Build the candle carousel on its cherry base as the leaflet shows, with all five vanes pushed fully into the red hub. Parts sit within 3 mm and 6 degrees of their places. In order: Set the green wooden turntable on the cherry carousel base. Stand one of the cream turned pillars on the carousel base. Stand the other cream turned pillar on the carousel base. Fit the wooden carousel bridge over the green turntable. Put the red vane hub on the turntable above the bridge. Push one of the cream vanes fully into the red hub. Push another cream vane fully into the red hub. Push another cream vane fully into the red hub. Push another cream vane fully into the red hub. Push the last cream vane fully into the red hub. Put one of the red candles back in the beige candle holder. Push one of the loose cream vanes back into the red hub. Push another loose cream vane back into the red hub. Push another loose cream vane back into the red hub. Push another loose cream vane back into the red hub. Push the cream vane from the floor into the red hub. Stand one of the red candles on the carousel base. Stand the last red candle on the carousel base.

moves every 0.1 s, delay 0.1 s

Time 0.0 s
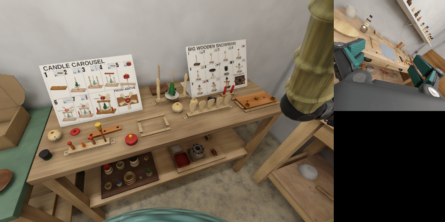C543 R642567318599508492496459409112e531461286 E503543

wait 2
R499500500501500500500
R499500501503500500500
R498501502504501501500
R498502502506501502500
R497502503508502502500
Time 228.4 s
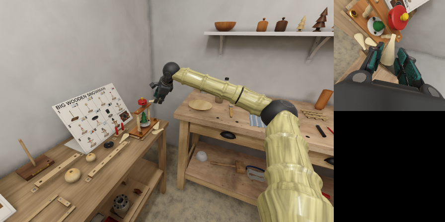C529 R484591458466582546496450587038e607572374 E469528

R493500500
R493499500
R494499499
R495500499
R494500500
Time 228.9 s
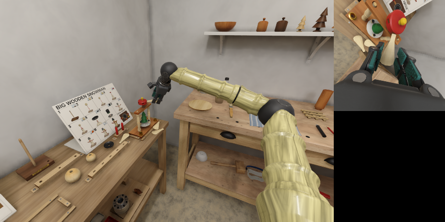C529 R481591458466582546496450587038e604571375 E469528

R494500500
R494500499
R494500499
R494500499
R494500500
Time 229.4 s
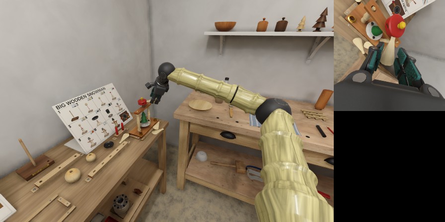C529 R478592458466582546496450587038e602571376 E469528

R494500500e494502503
R494499499e494502503
Re496501502
R501499499500500500500
R502499499
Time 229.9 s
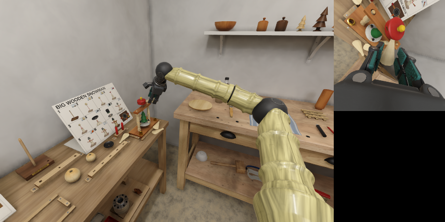C529 R476591458467583546496450587038e600571377 E469528

hold
R500499500
hold
hold
hold
R500500500500498500500
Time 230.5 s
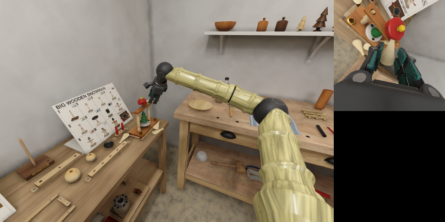C529 R477591459467583545496451587038e600571377 E469528

R500500502500496500500
R500500504500493501500
R500500505500490501500
R501500507500487501500
R501500509500485502500
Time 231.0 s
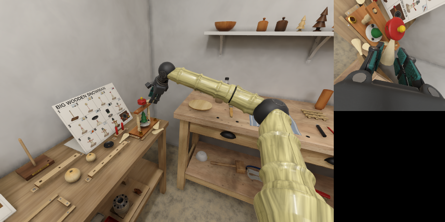C529 R477592460461582542487451586038e601572377 E469528

R500501509500484502500
R499502509499484502500
R499501509499484502500
R498500509500485501500
R497501509500485501500e488506506
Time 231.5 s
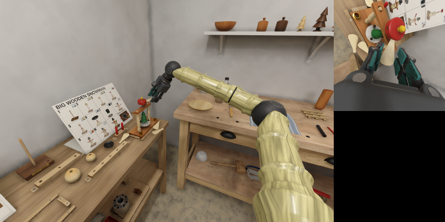C529 R477592466448581527464451579038e600574378 E469528

R495501509500484501500e485507507
R495500509500484500500e483505507
R495500508500484499500
R494499508500484500500
R493499507500485500500
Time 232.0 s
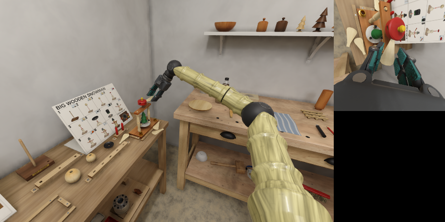C529 R475593471441581509442450565038e591577382 E469528

R493500507500485500500
R493500507500484499500
R492500507501484499500
R491499506501485500500
R492499505500486500500
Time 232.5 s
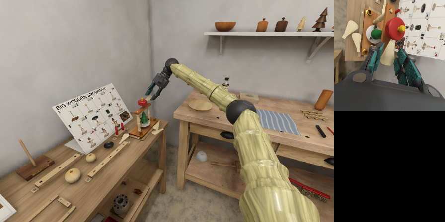C529 R471593475441580491425450544038e576577386 E469528

R492499504500488499500
R493499502500491499500
R496499501500493500518
R498499500500496500500
hold
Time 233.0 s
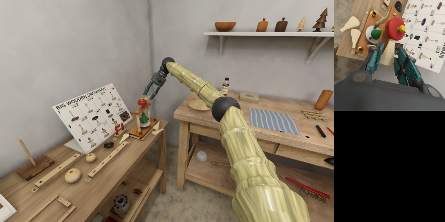C529 R468593477444580479418450527038e561575389 E469528

hold
hold
hold
R503494501
R506488502501500500500
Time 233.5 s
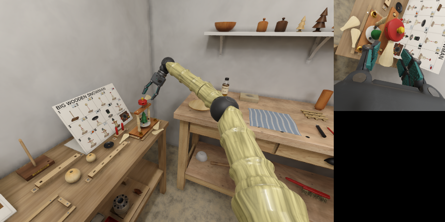C529 R468593477445580478417450526056e560574389 E469528

R506482497502501499500
R504479488504501497488
R497480474507502494500
R488483462508503491500
R482487457509504490500
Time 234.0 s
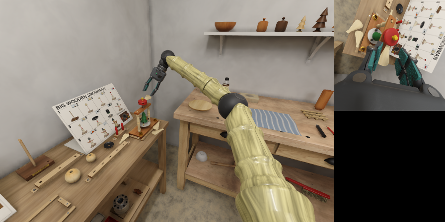C529 R469584470450585486415454525044e568570387 E469528

R478489457510504490500e516491495
R474493458510503490500e504491498
R471495461509503490500
R468498463509503490500
R467501465509503490500
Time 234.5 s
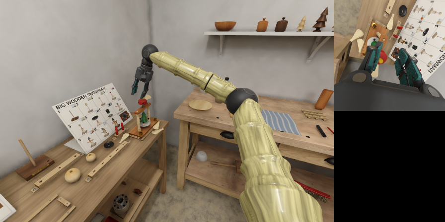C529 R456579448467594507409466523044e574564385 E469528

R470508470509503490500
R473515476510503490500
R478523483510503491500e481498503
R482530489510504491500e480504504
R486539496509504490500
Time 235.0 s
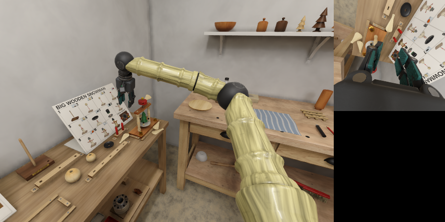C529 R442588434486595527405479524044e565558387 E469528

R489544501510503490500
R490547503510503490500
R491548503510503490500
R491549503510503490500e475515504
R492548504510504491500
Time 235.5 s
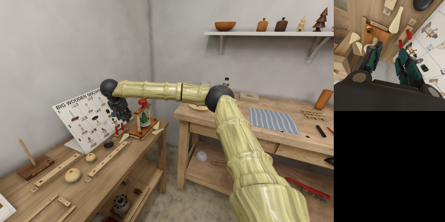C529 R436613435506589545404493528044e553562388 E469528

R494544503508503492500
R495537502506502494500
R497529501504501497500
R499521500
R501513500e499509501
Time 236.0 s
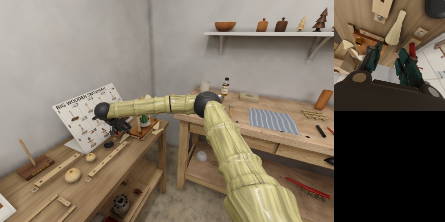C529 R433634437518582554405500531044e542569390 E469528

R500508499500500500500e498509501
R500504499e500503500
hold
R500499500
hold
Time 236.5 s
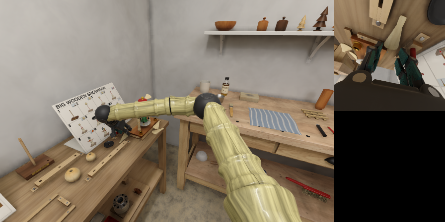C529 R433636437518582554405500532044e542571390 E469528

hold
hold
hold
R499501499
R499503499
R500504499
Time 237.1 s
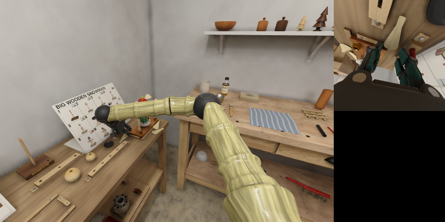C529 R433637436518582554405500532044e541571390 E469528

R500505500
R500505500
R500505500
R500505499
R500505499
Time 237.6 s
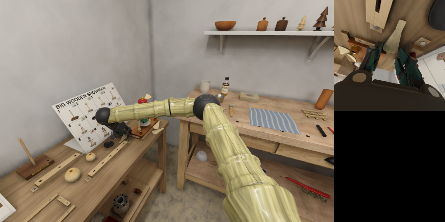C529 R433640437518582554405500532044e541572390 E469528

R499505500
R499504500
R500502499
R500500500
hold
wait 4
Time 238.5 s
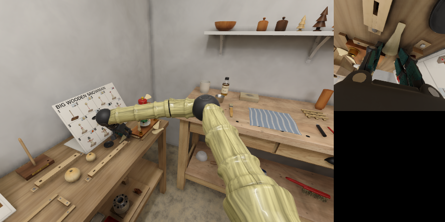C529 R433642437518582554405500531044e541573390 E469528

R500500499
R500499499500500500460
R500499500500500500460
R500500500500500500460
hold
R501506503
R501505503
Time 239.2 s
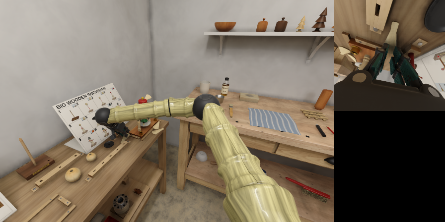C529 R433640436518582554405500531000e541572391 E469528

R502502503
R502496503
R501490502
R500485500
R499484499
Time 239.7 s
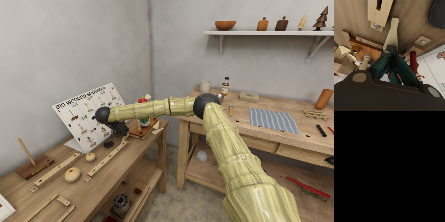C529 R433638436518582554405500532000e541571389 E469528

hold
hold
R500500500
hold
R500501499
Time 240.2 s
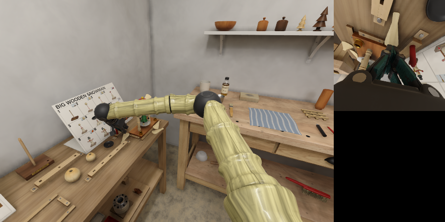C529 R433634436518582554405500531000e541569389 E469528

R501505500498499501500
R502508501497499501500
R503508501497499501500
R502507500497499501500
hold
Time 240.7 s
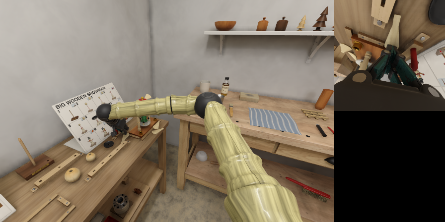C529 R434637437516584551405500530000e543570390 E469528

R500501499
hold
hold
hold
R499503500
R499505500
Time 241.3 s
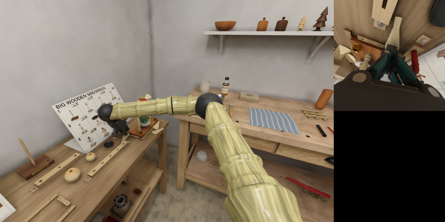C529 R434638437515585550405500530000e544571390 E469528

R500505499
R500505499
R500504500
R500499500
hold
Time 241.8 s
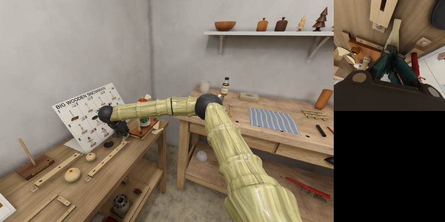C529 R434640437515585550405499530000e543572390 E469528

hold
hold
hold
hold
R499500498
R498501496500502500500
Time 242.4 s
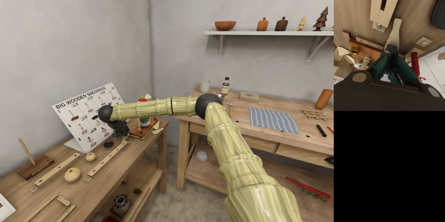C529 R434640437515585550405500530000e543571390 E469528

R498502494500503500500
R498502493500503500500
R498503493500503500500
R498503494500504500500
R498504493500504500500
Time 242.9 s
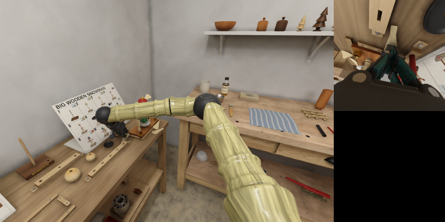C529 R433640434518585549406499535000e541571390 E469528

R497505493500503500500
R498505494500502500500
hold
R499504498499501500500
hold
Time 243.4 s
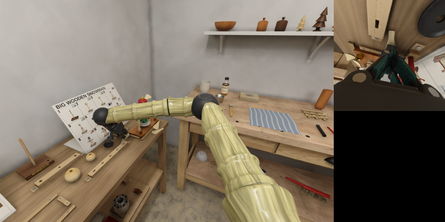C529 R432640432520585549408499539000e540571390 E469528

hold
R500498499
R501496499
R501491499498499500500
R502487498495498501540
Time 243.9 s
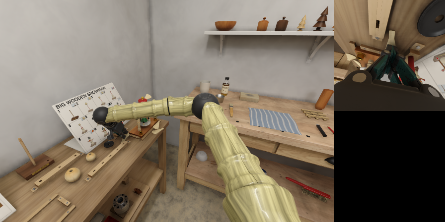C529 R433639431520585548408500539000e540571390 E469528

R501490499491497503540
R501497499487496504540
R501500500485496504522
R500500500484496505500
R499500499483495505500
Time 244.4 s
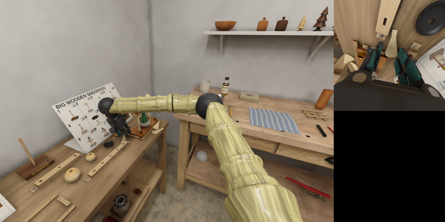C529 R433636430512595529406502533041e544571390 E469528

R500500499484495505500
R500500499484495505500e503512501
R500501499484495505500
R500501499484496505500
R500501499484496504500
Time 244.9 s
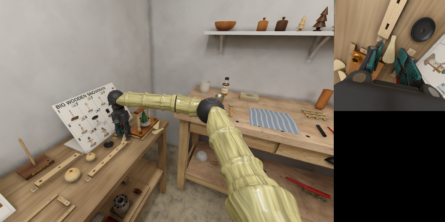C529 R433636430501600499403502523041e546576390 E469528

R500500499484495504500
R499502499486495504500
R498506500491497503500
R497509501
R498507500499500500500
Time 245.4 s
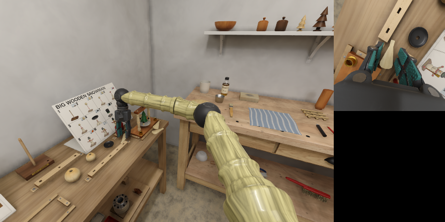C529 R432638430496597475401500516041e544582390 E469528

hold
hold
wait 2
R499501501501501500500
R500503501
R500504500
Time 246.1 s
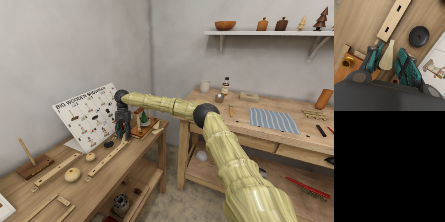C529 R432639430496597475401500516041e543583390 E469528

R500505500
R499504499
hold
hold
R500499500
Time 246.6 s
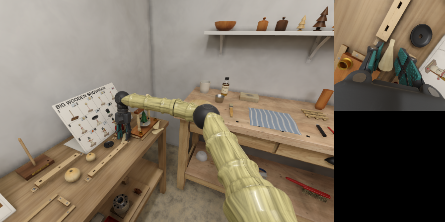C529 R432642430496597476401500517041e543584390 E469528

hold
R500500500
R500500500500500500460
hold
hold
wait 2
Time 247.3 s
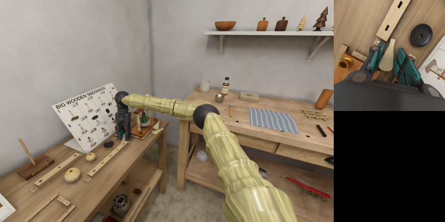C529 R432642431496597476401500517035e543584390 E469528

R499498499
R499495499
R500490499
R500486500
R500485500
R500486499
